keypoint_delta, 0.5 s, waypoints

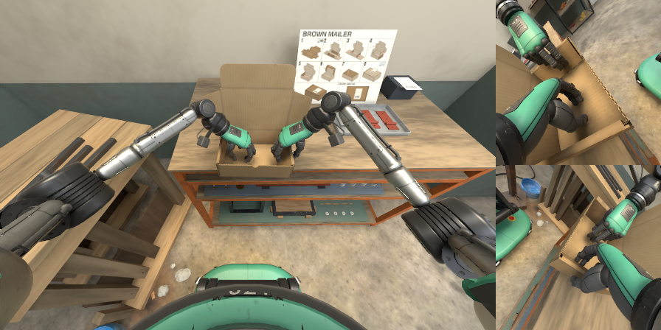R 145 448 364, 14 99 3, -99 14 3, 32, tips 15 34 124, 24 81 126, 6 81 125, -10 40 66, -21 39 60. L -27 478 382, -1 100 0, -100 -1 5, 27, tips 16 -26 124, 24 -68 125, 6 -68 125, -10 -41 64, -22 -39 59. Base. Head 0 46. Camera 495, 0 81 59, 100 0 0

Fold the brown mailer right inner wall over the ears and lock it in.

R503503503497500499506498499t500504500i499500500m500501500r500500500l500500500 L497516500495500498504501498t499501500i500499501m500499501r500500499l500499500 B500500500 E501500
